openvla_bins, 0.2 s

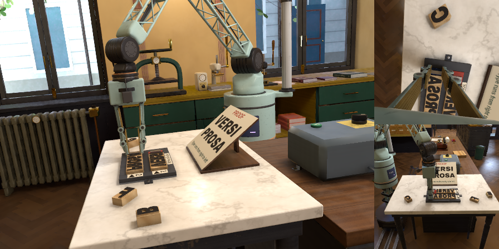R -190 81 1097, 8 97 22, 98 -11 15, 36. Base. Camera 356, -8 -97 -23

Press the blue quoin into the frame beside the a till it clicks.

129 134 130 128 128 129 45 128 128 128
